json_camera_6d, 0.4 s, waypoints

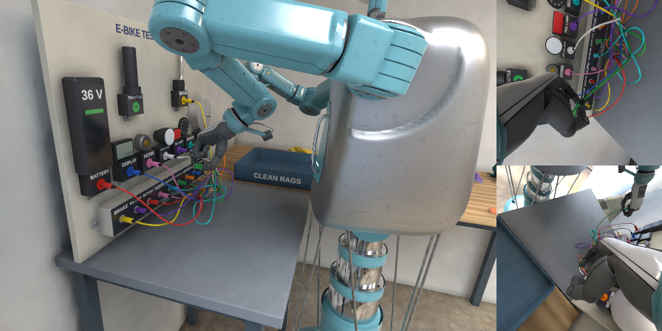R -6 -154 1110, -13 80 59, -16 57 -80, 12, tips 17 28 106, 17 66 108, 6 44 74. L -122 12 706, -37 92 -14, 78 22 -59, 1, tips 18 -35 106, 18 -57 107, 7 -46 63. Base. Camera 429, 4 -95 -30
{"right": {"position": [-0.006, -0.154, 1.110], "rotation": [0.979, 0.196, -0.053, -0.158, 0.573, -0.804], "gripper": 0.012, "thumb": [0.017, 0.028, 0.106], "index": [0.017, 0.066, 0.108], "middle": [0.006, 0.044, 0.074]}, "left": {"position": [-0.122, 0.012, 0.706], "rotation": [0.514, 0.327, 0.793, 0.775, 0.218, -0.592], "gripper": 0.001, "thumb": [0.018, -0.035, 0.106], "index": [0.018, -0.057, 0.107], "middle": [0.007, -0.046, 0.063]}, "base": [0.000, 0.000, 0.000]}

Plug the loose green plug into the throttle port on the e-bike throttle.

{"right": {"position": [-0.005, -0.154, 1.110], "rotation": [0.979, 0.196, -0.053, -0.158, 0.573, -0.804], "gripper": 0.013, "thumb": [0.017, 0.028, 0.106], "index": [0.017, 0.066, 0.108], "middle": [0.006, 0.044, 0.074]}, "left": {"position": [-0.150, -0.029, 0.704], "rotation": [0.676, 0.405, 0.616, 0.554, 0.273, -0.787], "gripper": 0.000, "thumb": [0.020, -0.050, 0.098], "index": [0.021, -0.042, 0.097], "middle": [0.007, -0.045, 0.062]}, "base": [0.000, 0.000, 0.000]}
